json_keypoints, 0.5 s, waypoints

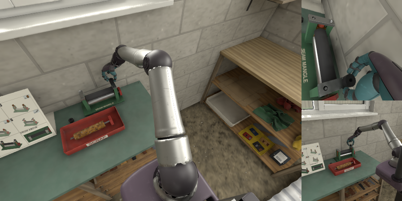R 750 13 157, -1 -1 -100, 68 74 -1, 32, tips 14 23 124, 23 69 125, 6 70 125, -10 40 62, -21 39 56. Base. Camera 12 116 803, 55 -30 -78, -47 -88 0
{"arm": {"points": [750.5, 14.2, 276.7, 732.1, -6.3, 157.1, 767.2, 32.1, 156.4], "thumb": [14.2, 22.6, 124.0], "index": [23.1, 68.8, 125.2], "middle": [6.5, 70.5, 125.4], "ring": [-9.9, 39.8, 62.0], "little": [-21.2, 39.2, 56.2]}, "base": [0.0, 0.0, 0.000]}

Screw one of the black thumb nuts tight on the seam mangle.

{"arm": {"points": [749.2, 12.5, 278.8, 734.6, -5.4, 158.7, 764.8, 30.6, 158.8], "thumb": [15.0, 27.0, 124.0], "index": [24.2, 65.7, 125.2], "middle": [6.5, 65.5, 125.4], "ring": [-9.9, 39.8, 64.9], "little": [-21.5, 39.3, 58.9]}, "base": [0.1, 0.0, 0.000]}
